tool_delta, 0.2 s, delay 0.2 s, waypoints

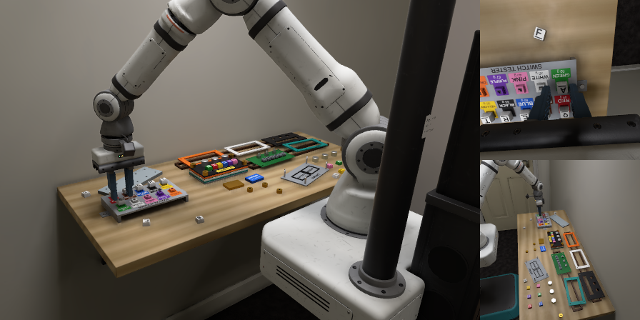R -278 441 853, -1 100 0, -79 0 -61, 28. Camera 498, 1 37 93, 100 -3 0

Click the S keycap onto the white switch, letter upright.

R565437478500500499500
